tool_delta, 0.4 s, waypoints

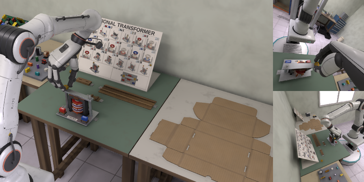R -265 765 1082, 0 100 -2, -84 -1 -55, 14, tips 20 46 176, 34 81 178, 8 82 178, -14 61 80, -31 60 72. Base. Camera 899, 3 58 81, 100 -5 0

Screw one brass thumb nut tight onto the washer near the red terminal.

R500500500500499500502t500499500i500501500m500502500r500500500l501499500 B500500500
